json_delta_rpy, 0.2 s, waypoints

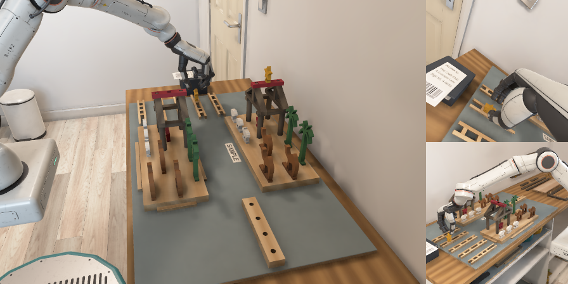R 677 457 98, 0 0 -100, 100 0 0, 28, tips 22 41 177, 34 91 178, 9 91 178, -14 57 94, -31 55 85. Base. Camera 472 -778 630, 18 82 -54, 97 -22 -1

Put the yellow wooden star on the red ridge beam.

{"arm": {"position": {"x": 0.3, "y": -0.2, "z": -19.4}, "rotation": {"roll": 0.1, "pitch": 0.0, "yaw": 0.2}, "grip": 0.18, "thumb": {"thumb_x": 0.0, "thumb_y": 4.0, "thumb_z": 0.0}, "index": {"index_x": 0.0, "index_y": -2.0, "index_z": 0.0}, "middle": {"middle_x": 0.0, "middle_y": -3.0, "middle_z": 0.0}, "ring": {"ring_x": -0.1, "ring_y": 0.1, "ring_z": 0.7}, "little": {"little_x": 0.3, "little_y": 0.0, "little_z": 0.0}}, "base": {"forward": 0.0, "left": 0.1, "turn_left": 0.0}}
